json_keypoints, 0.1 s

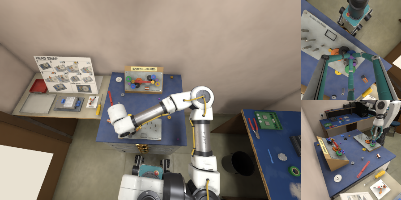R 312 182 69, 0 0 -100, -18 98 0, 9, tips 0 -9 199, 10 6 199, -10 6 199. Base. Camera 113 6 905, 47 6 -88, 13 -99 0
{"arm": {"points": [312.4, 181.6, 189.2, 314.7, 167.4, 69.2, 309.4, 195.6, 69.2], "thumb": [0.0, -9.0, 198.7], "index": [9.8, 6.4, 199.1], "middle": [-10.0, 5.9, 198.7]}, "base": [0.0, 0.0, 0.000]}

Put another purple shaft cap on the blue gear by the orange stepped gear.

{"arm": {"points": [313.0, 181.4, 184.9, 314.4, 171.5, 64.9, 310.7, 191.2, 64.9], "thumb": [0.0, 0.8, 195.2], "index": [-3.7, -1.6, 193.5], "middle": [3.2, -1.0, 193.7]}}
